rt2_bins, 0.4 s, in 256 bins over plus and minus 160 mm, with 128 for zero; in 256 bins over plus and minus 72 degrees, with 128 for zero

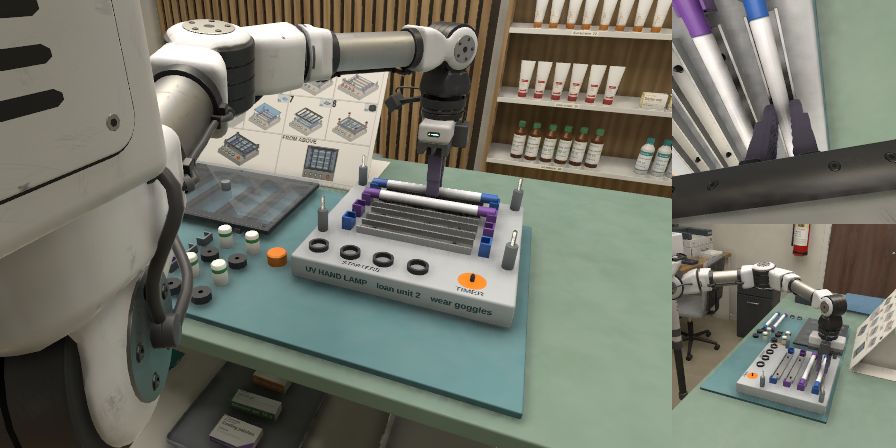R 870 -83 80, 0 -2 -100, 100 -1 0, 15. Base. Camera 145 -183 394, 82 32 -48, 36 -93 1

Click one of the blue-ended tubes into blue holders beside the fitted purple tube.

0 128 127 118 129 128 128 255 128 128 128
